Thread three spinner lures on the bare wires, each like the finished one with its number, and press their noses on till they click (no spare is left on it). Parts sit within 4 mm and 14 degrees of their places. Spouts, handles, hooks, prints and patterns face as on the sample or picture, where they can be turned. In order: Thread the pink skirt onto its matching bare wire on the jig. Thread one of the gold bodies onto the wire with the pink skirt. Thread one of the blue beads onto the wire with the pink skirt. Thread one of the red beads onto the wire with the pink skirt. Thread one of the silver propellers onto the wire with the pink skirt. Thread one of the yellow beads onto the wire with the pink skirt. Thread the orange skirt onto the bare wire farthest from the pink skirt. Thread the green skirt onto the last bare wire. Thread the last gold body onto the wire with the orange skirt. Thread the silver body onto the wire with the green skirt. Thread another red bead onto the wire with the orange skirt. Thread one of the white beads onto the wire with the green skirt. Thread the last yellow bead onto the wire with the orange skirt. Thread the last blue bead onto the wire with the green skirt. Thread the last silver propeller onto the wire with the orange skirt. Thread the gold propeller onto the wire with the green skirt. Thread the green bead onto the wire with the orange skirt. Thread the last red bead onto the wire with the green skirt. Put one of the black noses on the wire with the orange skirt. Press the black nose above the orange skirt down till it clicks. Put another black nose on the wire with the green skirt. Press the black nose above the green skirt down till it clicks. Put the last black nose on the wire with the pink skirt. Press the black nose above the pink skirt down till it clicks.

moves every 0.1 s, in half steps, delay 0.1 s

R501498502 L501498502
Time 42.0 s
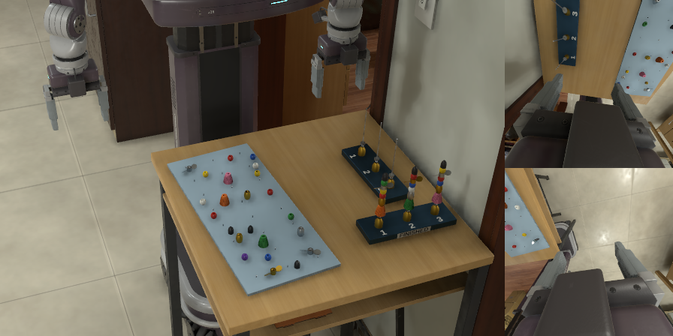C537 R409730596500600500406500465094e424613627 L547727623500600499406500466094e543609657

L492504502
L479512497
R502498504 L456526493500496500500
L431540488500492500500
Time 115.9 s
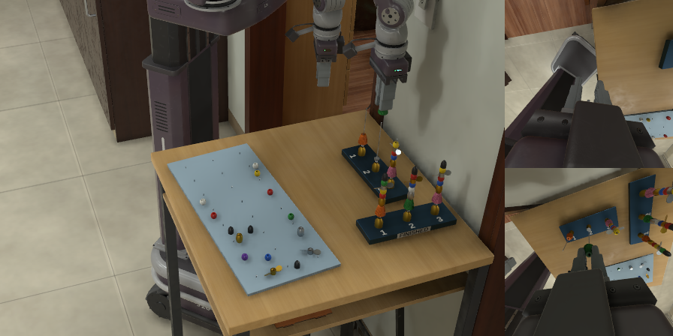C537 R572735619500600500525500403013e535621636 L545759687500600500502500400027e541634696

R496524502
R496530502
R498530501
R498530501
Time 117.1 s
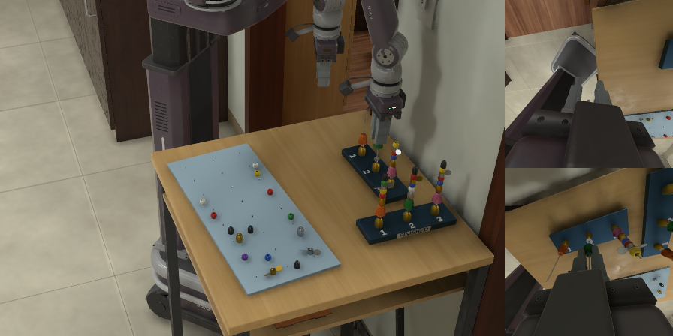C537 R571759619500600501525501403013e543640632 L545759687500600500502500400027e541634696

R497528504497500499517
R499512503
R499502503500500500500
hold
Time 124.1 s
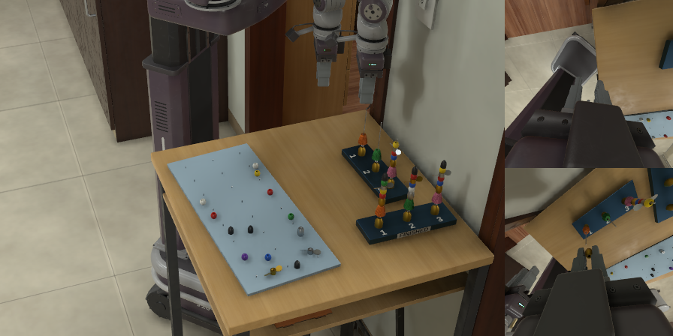C537 R565739635500600500499500400014e535620645 L545759687500600500502500400027e541634696

hold
R499498503
R499500503
R498510501
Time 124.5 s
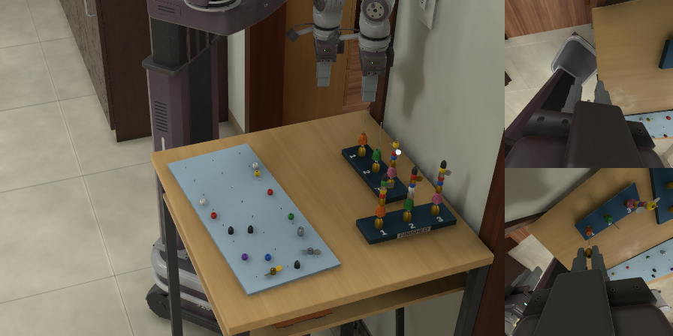C537 R565739635500600500499500400014e536620645 L545759687500600500502500400027e541634696

R497520499
R498522501
R498522501
R498528501
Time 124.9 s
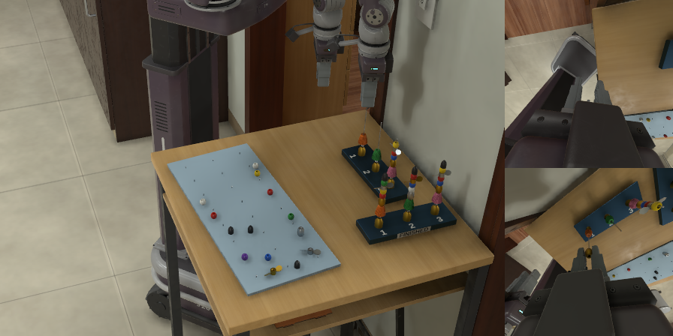C537 R565743635500600500499500400014e537623644 L545759687500600500502500400027e541634696

R496536502
R497546504
R499550503
R498552501
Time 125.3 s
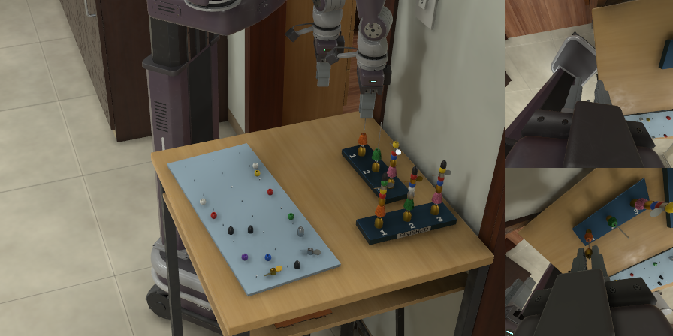C537 R565752635500600500499500400014e540629643 L545759687500600500502500400027e541634696

R496550502
R496538502
R496524502499500498512
R499512503
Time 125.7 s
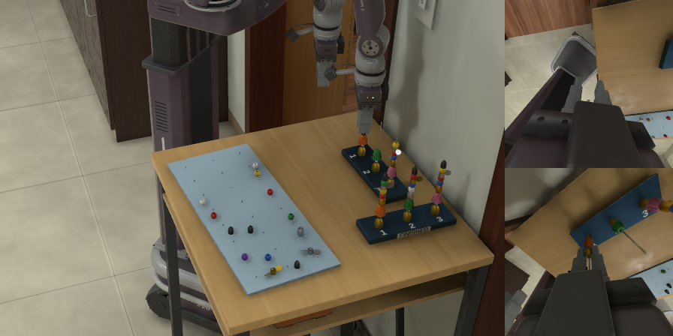C537 R565761635500600500499500400014e544638642 L545759687500600500502500400027e541634696

hold
hold
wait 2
R500482500
R500462500
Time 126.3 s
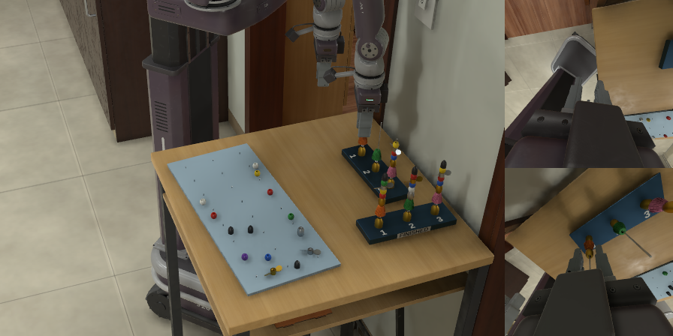C537 R565762635500600500499500400026e544639642 L545759687500600500502500400027e541634696

R498434501
R498412501
R496402497
R492408488
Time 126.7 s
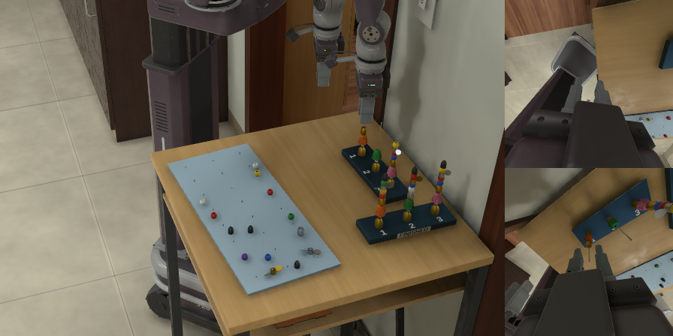C537 R565750635501600500499500400026e540629643 L545759687500600500502500400027e541634696

R481436467
R468470446
R459504427
R451526417499498503500
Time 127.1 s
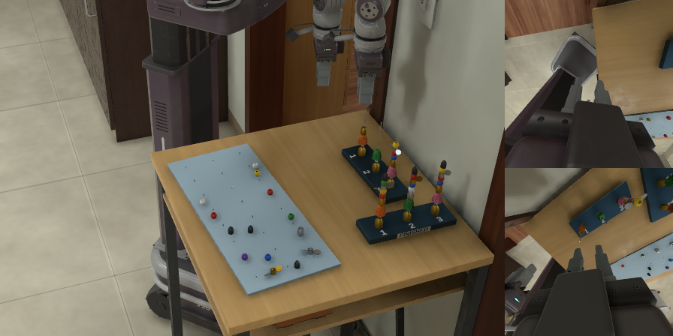C537 R561737629501600500499500400026e532618640 L545759687500600500502500400027e541634696

R448538414
R448540414
R448538414
R448538414498498501500
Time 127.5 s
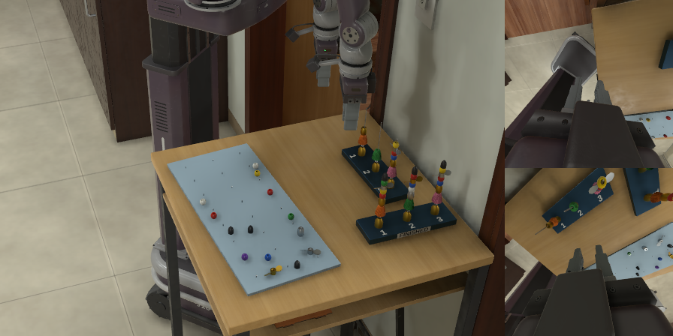C537 R550745609500600501500501400026e527625623 L545759687500600500502500400027e541634696

R449540416
R449540416
R450538413
R450538413
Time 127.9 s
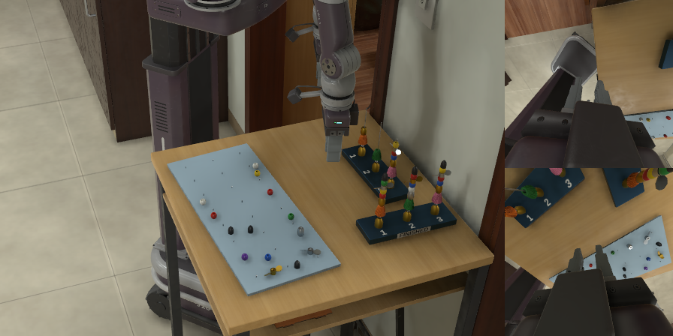C537 R540753591500600501501501400026e521634610 L545759687500600500502500400027e541634696

R449540416497498499500
R450542418
R454548422
R459554433
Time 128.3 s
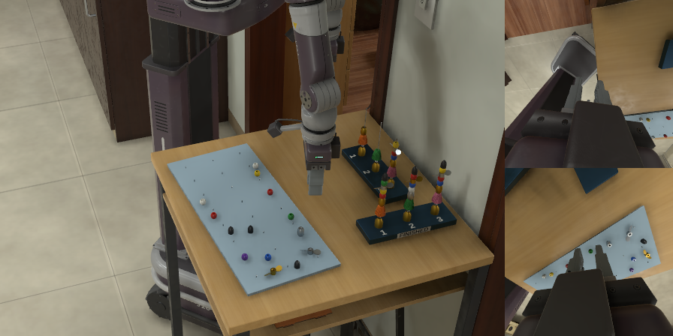C537 R531761575501600501502501400026e515641601 L545759687500600500502500400027e541634696

R471548456
R486536480
R495520494
R498506501
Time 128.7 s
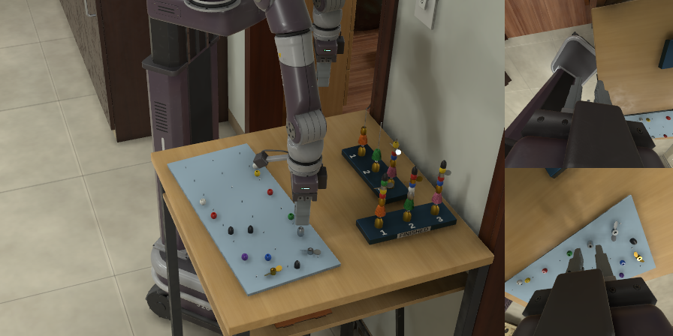C537 R525771565500600501502501400026e510653595 L545759686500600500502500400027e541634696

hold
hold
R498516501
R498532501
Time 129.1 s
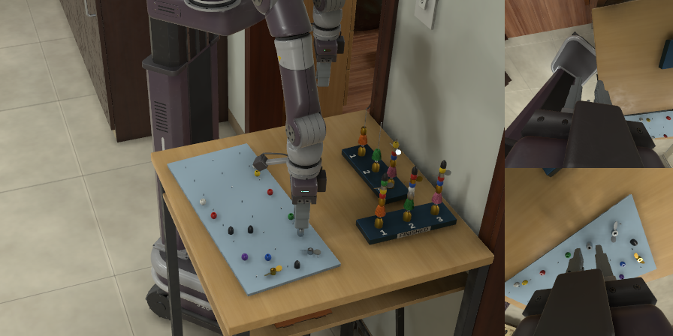C537 R525772565500600500502500400026e510654595 L545759687500600500502500400027e541634696

R499536503
R499526503
R499514503
hold
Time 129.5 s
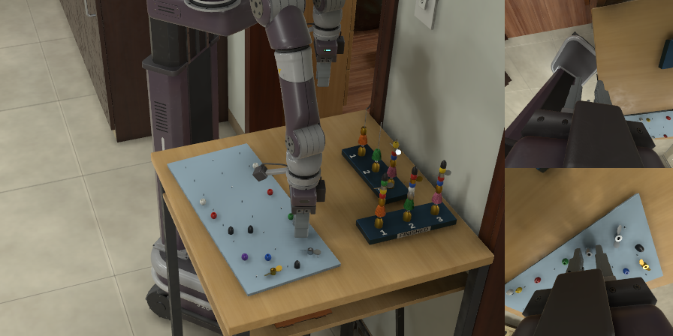C537 R525779565500600500502500400026e511661594 L545759686500600500502500400027e541634696

hold
R499498503500500500485
hold
hold
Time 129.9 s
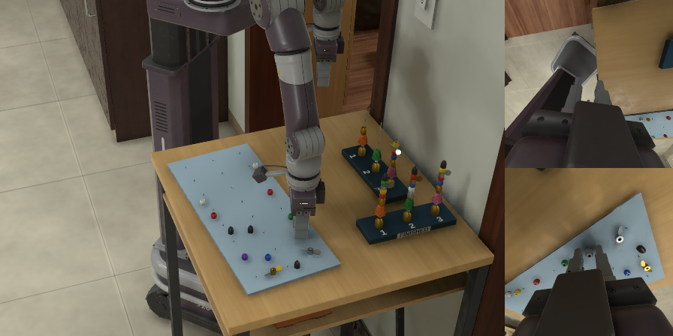C537 R525779565500600500502500400014e511661594 L545759687500600500502500400027e541634696

hold
hold
R499498503498500501496
hold
hold
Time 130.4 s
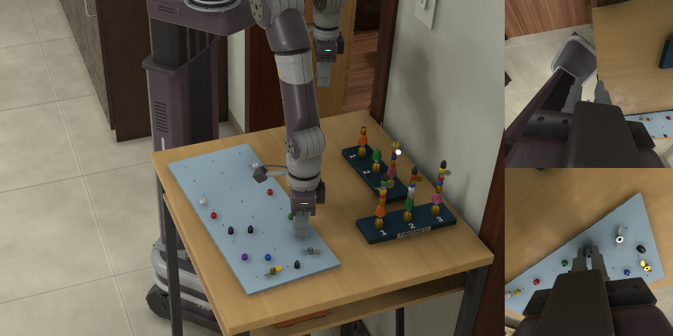C537 R525779565500600499502499400014e511661594 L545759687500600500502500400027e541634696

R502482504
R505464509
R518442522
R531430540502498499500
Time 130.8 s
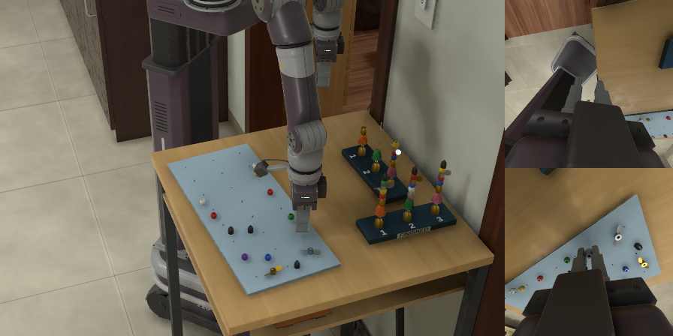C537 R527773566500600499502499400014e512654596 L545759686500600500502500400027e541634696

R547432557502496499500
R558444570
R563452576501496502500
R564456578503494501500
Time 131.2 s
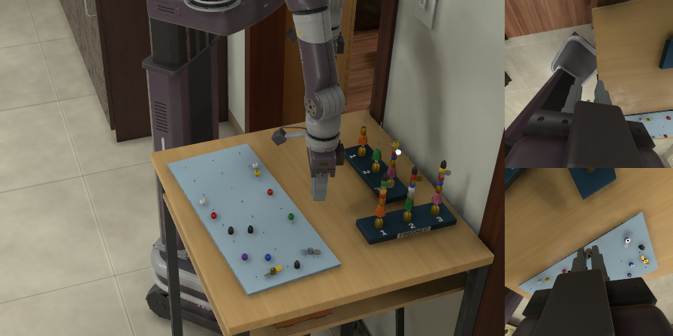C537 R538761579500600499504499400014e520642605 L545759687500600500502500400027e541634696

R565456579502494499500
R563456580502496499500
R563456580502496499500
R565456579502494499500
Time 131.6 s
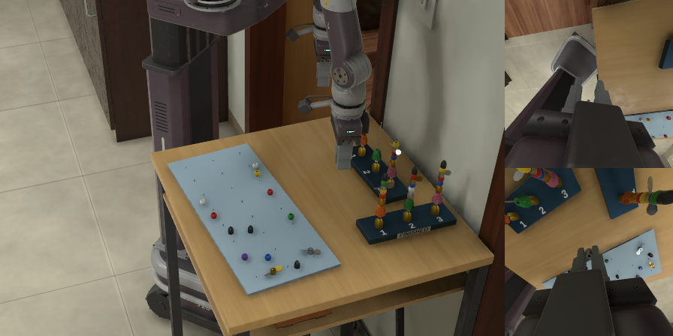C537 R549753593500600499508499400014e526635614 L545759687500600500502500400027e541634696

R565458579
R563458580502496499500
R564458578502496499500
R558458571502496499500
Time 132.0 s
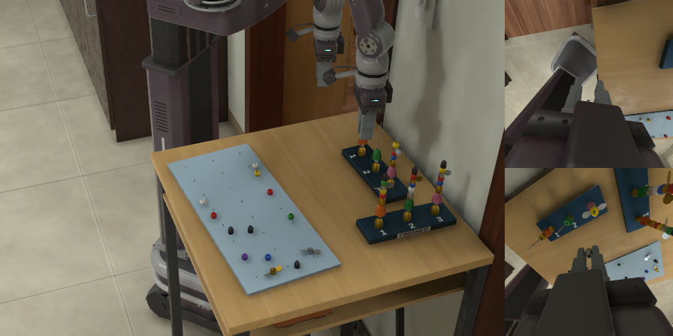C537 R563745609500600499511499401014e533628627 L545759687500600500502500400027e541634696

R544468556
R531478538
R516488519
R504496507500500500500
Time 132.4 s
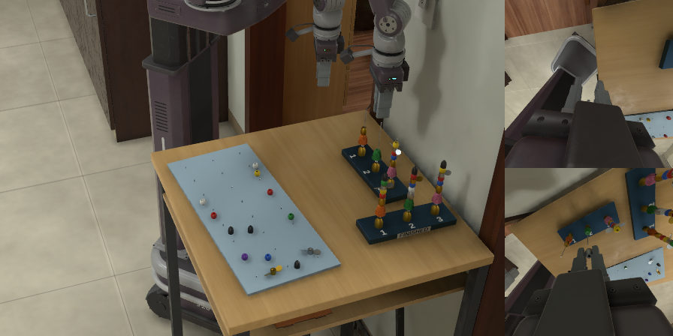C537 R571739619500600500512500401014e536625635 L545759687500600500502500400027e541634696

hold
hold
R498510501
R498520501
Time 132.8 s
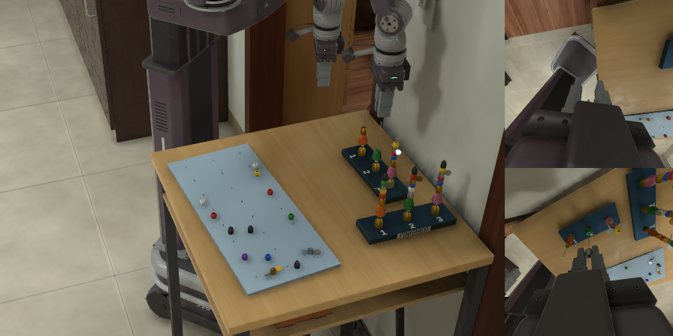C537 R571739619500600500512500401014e536625636 L545759687500600500502500400027e541634696

R498524501
R498522501
R499526503
R499536503
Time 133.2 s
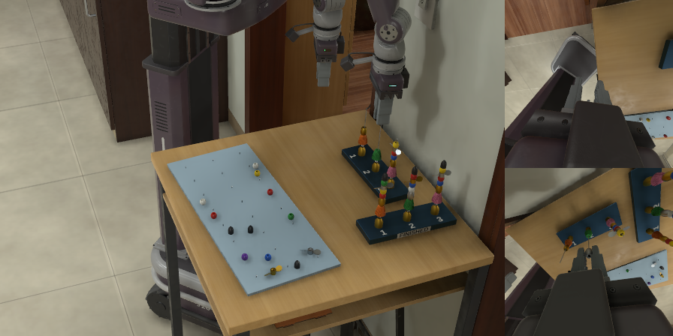C537 R571745619500600500512500401014e538630635 L545759687500600500502500400027e541634696

R499546503
R498550501
R496552502
R496550502
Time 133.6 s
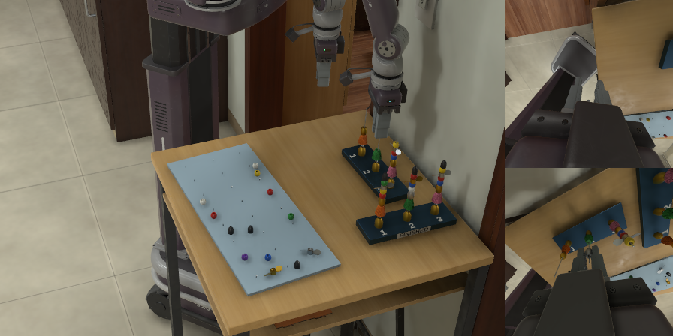C537 R571755619500600500512500401014e541636634 L545759687500600500502500400027e541634696

R499538503
R499524503500500500512
R499510503
hold
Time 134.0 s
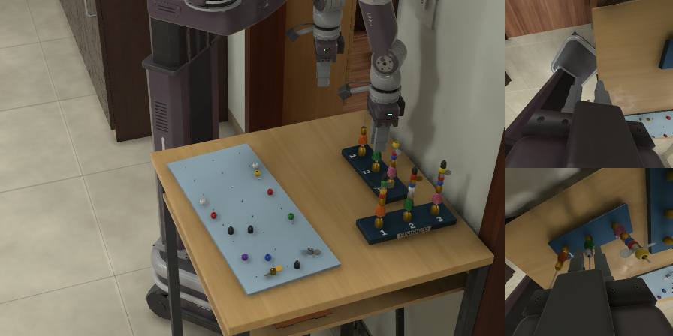C537 R571762619499600500512500401026e543644633 L545759687500600500502500400027e541634696

hold
R498498501
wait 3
R494484501
R485472496
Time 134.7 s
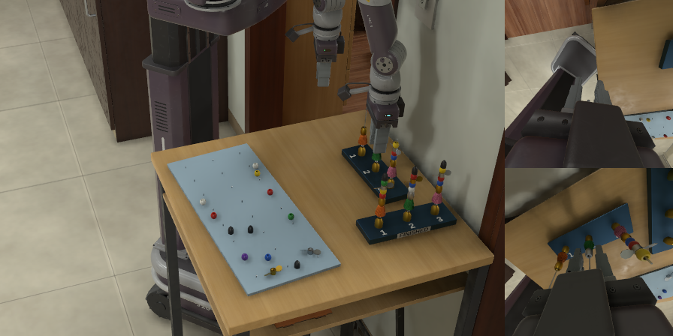C537 R571762619499600500512500401026e543644633 L545759687500600500502500400027e541634696

R458474488
R428484478
R410496472
R404506470
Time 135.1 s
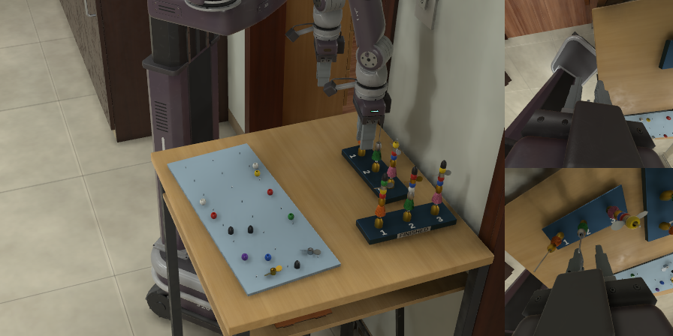C537 R561758616500600500512500401026e539638630 L545759687500600500502500400027e541634696

R400512470
R400514470498500501497
R400514470
R401514472500498500500
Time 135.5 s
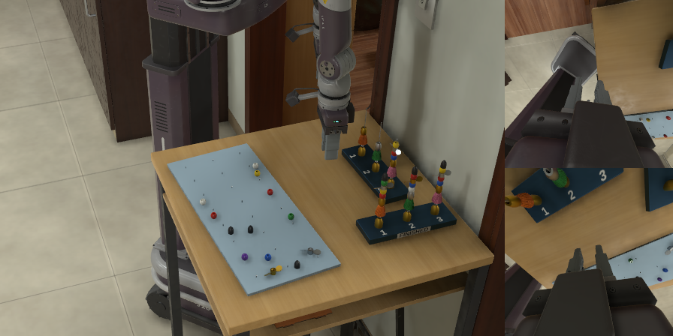C537 R540761609500600500512500401023e530636621 L545759687500600500502500400027e541634696

R401514469
R401516469
R408522468
R418530472
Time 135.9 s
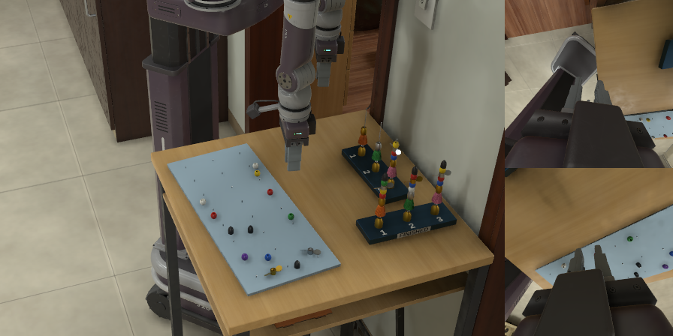C537 R519765603501600501513501401023e518638609 L545759686500600500502500400027e541634696

R445532481
R473530491
R492518497
hold
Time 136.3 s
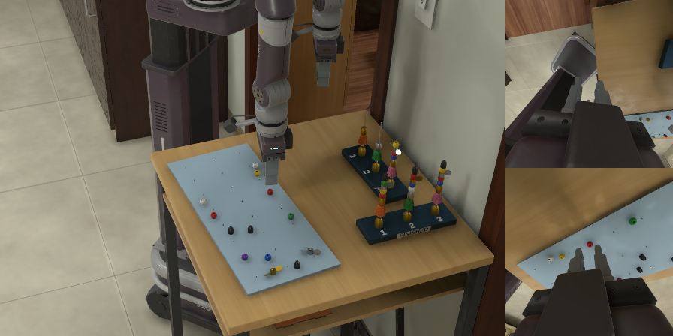C537 R509772600500600501513501401023e507645604 L545759687500600500502500400027e541634696

hold
R498496501498500501500
R498498501
hold
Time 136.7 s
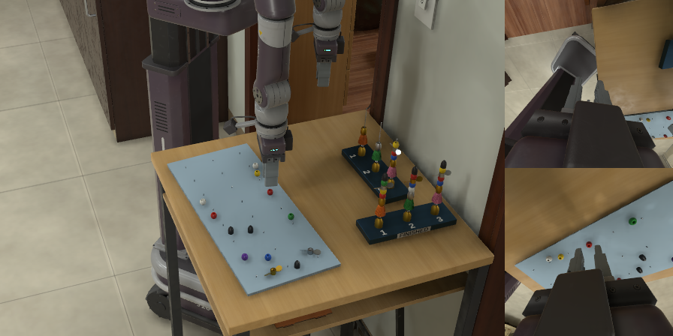C537 R509772600500600500513500401023e507646605 L545759687500600500502500400027e541634696

hold
R501508502
R501518502
R499530503e509530487
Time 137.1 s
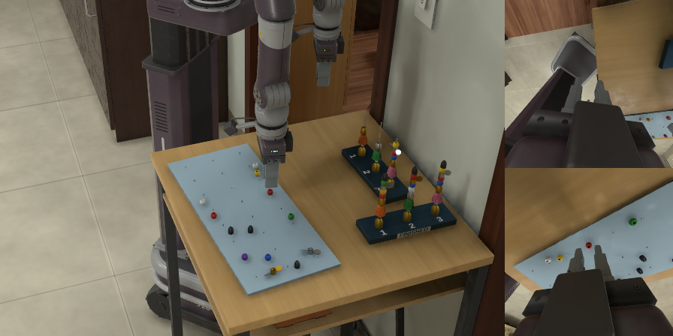C537 R510773600500600500513500401023e507646605 L545759687500600500502500400027e541634696

R499534503e510536484
R499528503
R499518503
hold
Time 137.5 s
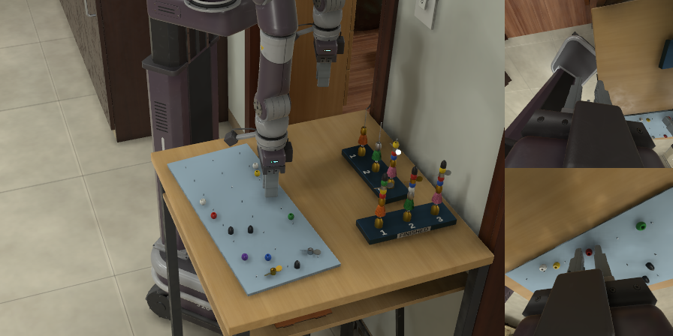C537 R510780599500600500513500401023e508654603 L545759686500600500502500400027e541634696

hold
R499498503
R499498503500500500487
hold
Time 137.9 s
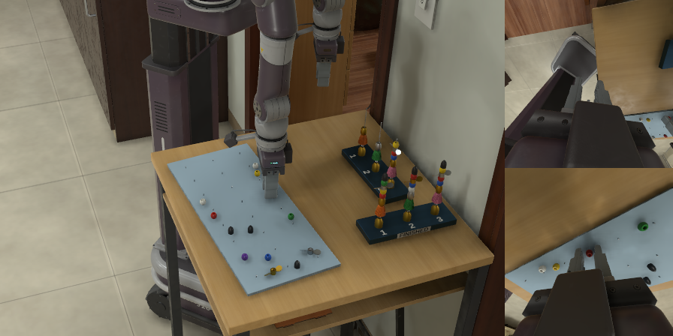C537 R510780600500600500513500401018e508654603 L545759687500600500502500400027e541634696

R499498503
hold
R499498503500500500497
R499498503500500500497
R499498503500500500497
R499498503500500500505
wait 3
R502480504
R507460505
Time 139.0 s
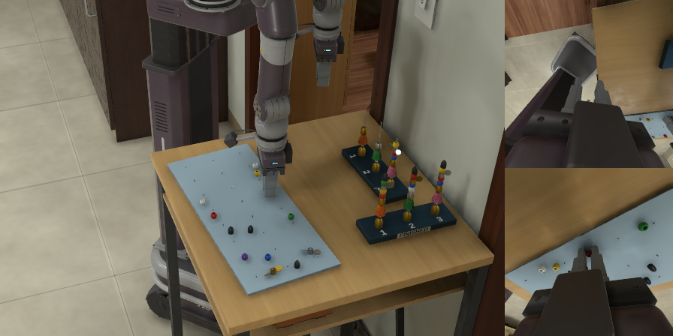C537 R510779600500600500513500401013e509653603 L545759687500600500502500400027e541634696

R527438518
R548426532
R568430546
R581442553
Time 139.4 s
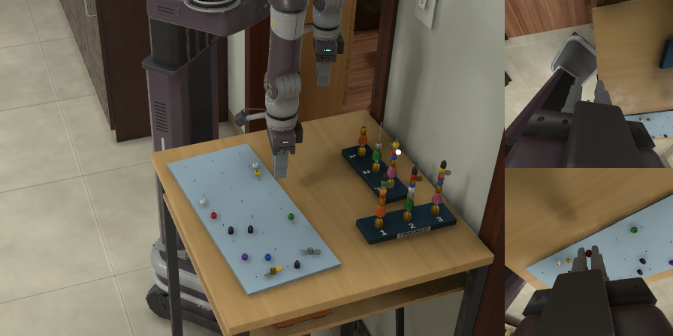C537 R518766606500600499513499401013e516640611 L545759687500600500502500400027e541634696

R589448556
R590450553
R577458546
R564466537500502500500
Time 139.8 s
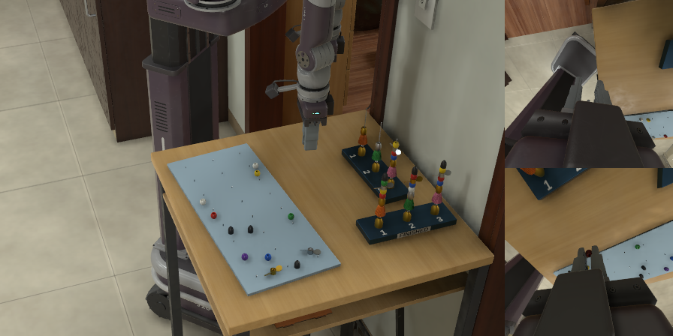C537 R535756617500600500513500401013e529630622 L545759687500600500502500400027e541634696

R557468534
R552470532500500500500
R548472532
R545476531
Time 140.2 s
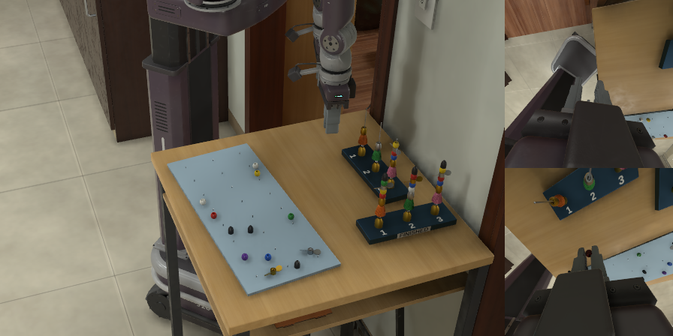C537 R546750623500600500512500401013e534625630 L545759687500600500502500400027e541634696

R542476530
R551470535
R567462544
R568462546
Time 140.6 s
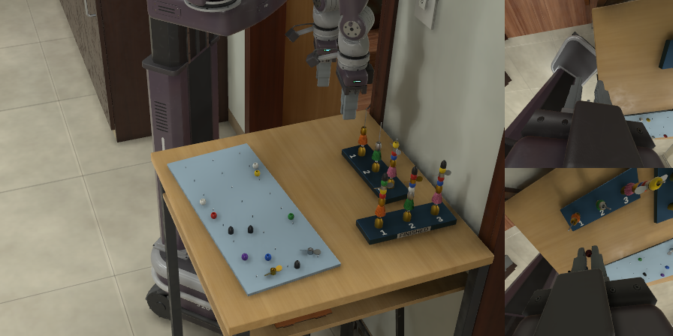C537 R555745629500600500513500401013e536623636 L545759687500600500502500400027e541634696

R553470538
R530482523
R511492508
hold
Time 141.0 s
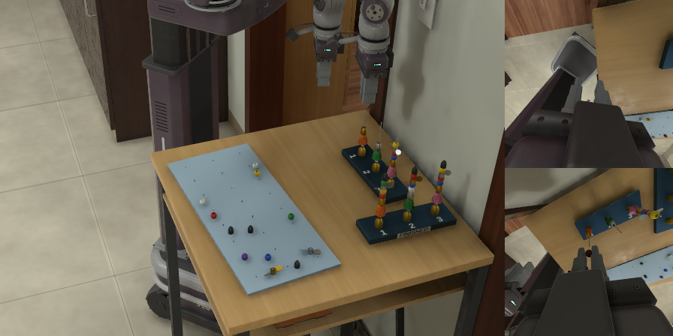C537 R565740635500600500512500401013e538620644 L545759687500600500502500400027e541634696

hold
hold
hold
R498510501
R498522501
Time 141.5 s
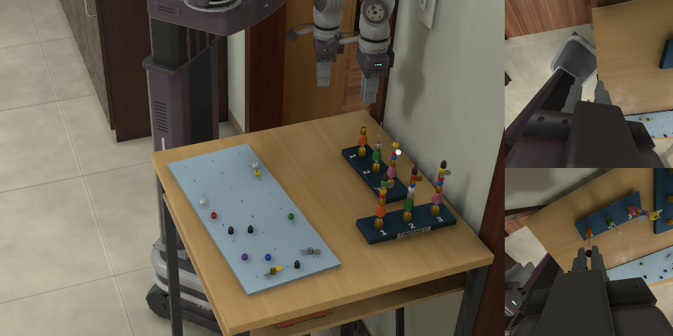C537 R565740635500600500513500401013e538621644 L545759687500600500502500400027e541634696

R498524501
R498522501
R498530501
R496540502
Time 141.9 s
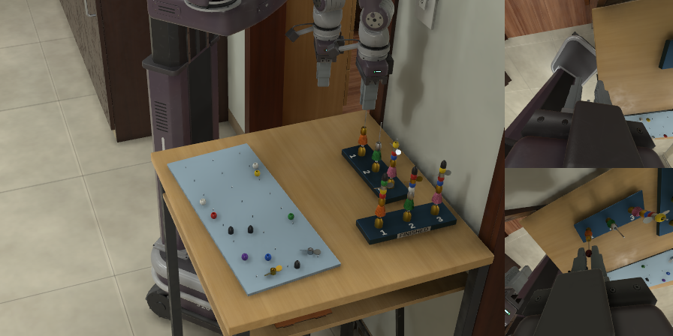C537 R565745635500600500513500401013e540624643 L545759687500600500502500400027e541634696

R496548502
R498550501
R499540503
R497526504500500500513
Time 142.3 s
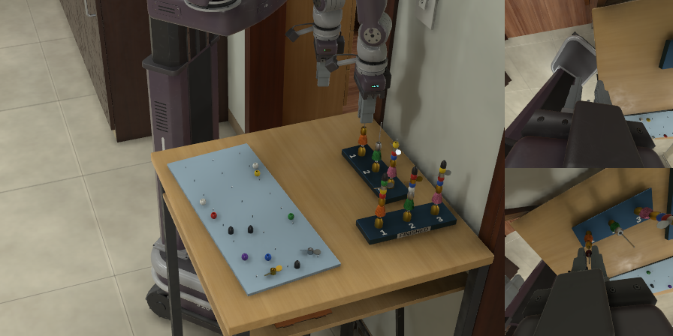C537 R565755635500600500513500401012e544632642 L545759687500600500502500400027e541634696

R496512502
R498502501
hold
hold
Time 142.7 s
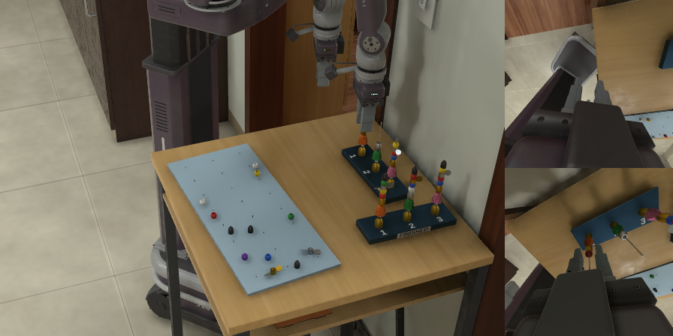C537 R565759635500600500513500401025e545636642 L545759687500600500502500400027e541634696

hold
R481500498
R460504496
R429506489
R405510481
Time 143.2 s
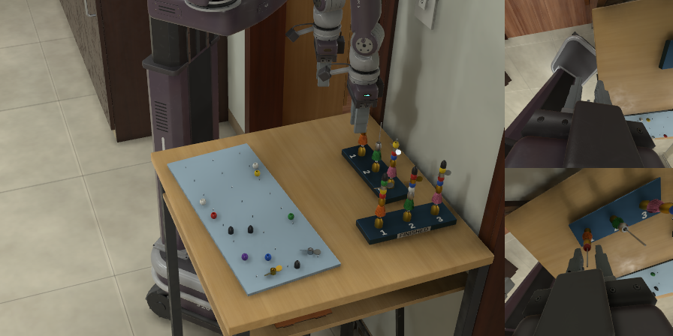C537 R560759634500600500513500401025e544635641 L545759687500600500502500400027e541634696

R393512474
R390512468500502500500
R392512463
R392512460
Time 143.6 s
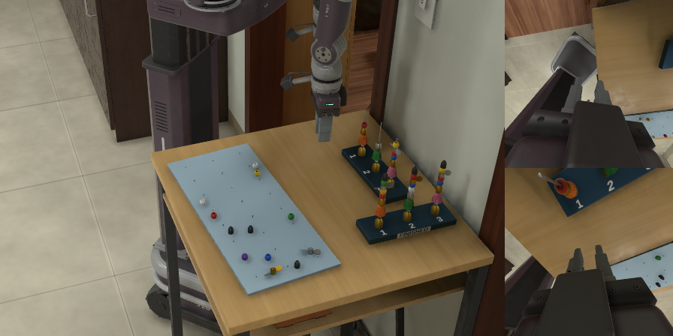C537 R538762628500600501512501401025e538636631 L545759687500600500502500400027e541634696

R392514456
R395514452
R396514449
R399512446496502502500
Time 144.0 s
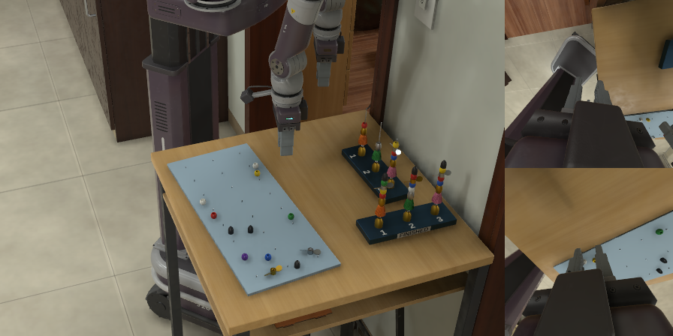C537 R516765619501600501512501401025e524639613 L545759687500600500502500400027e541634696

R399512441
R402514440
R403514437
R403512437
